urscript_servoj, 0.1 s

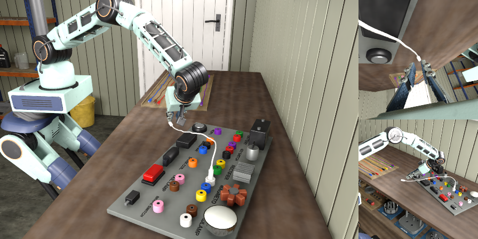R joints 23 61 -16 63 39 99 26, 514 -136 58, -24 68 -69, -94 -33 0, 19. Torso joints 266. Base. Camera 614 -1035 446, -8 91 -40, 100 9 0
servoj([0.3930, 1.0591, -0.2791, 1.1029, 0.6776, 1.7320, 0.4621])
rq_move(220)
set_torso([0.266])
set_base([0.000, 0.000, 0.0000])

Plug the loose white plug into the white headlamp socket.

servoj([0.3371, 0.9960, -0.2852, 1.2410, 0.6601, 1.6266, 0.4315])
